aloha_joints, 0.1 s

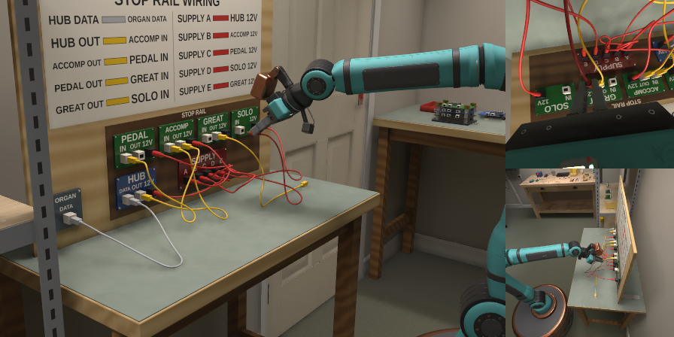R joints 14 -14 111 -14 34 19, 658 -177 1056, 70 -31 -65, 41 91 1, 10. Base. Camera 577 1347 1374, 6 -96 -27, -100 -6 1
[0.239, -0.239, 1.941, -0.249, 0.593, 0.335, 0.09, 0.000, 0.000, 0.000]

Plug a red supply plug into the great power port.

[0.207, -0.179, 1.909, -0.488, 0.625, 0.655, 0.00, 0.000, 0.000, 0.000]
